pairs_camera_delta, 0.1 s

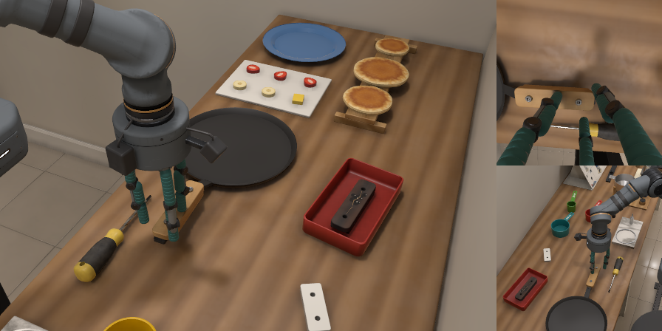R -129 80 800, 0 76 66, 41 60 -69, 56. Camera 647, 1 -76 -65

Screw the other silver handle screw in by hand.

position x=+0 y=-2 z=-2 rotation rx=+0.2 ry=-0.3 rz=-0.4
